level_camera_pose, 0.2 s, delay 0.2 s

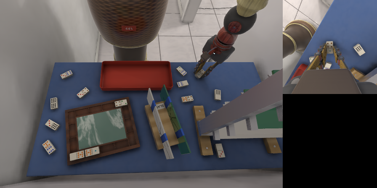R 302 581 382, 0 100 -1, 64 -1 -77, 24. Base. Camera 1374, 3 91 41, 100 -4 0
R575645346500600499564499423024 B500500500

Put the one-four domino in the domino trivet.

R575632346500600499564500423014
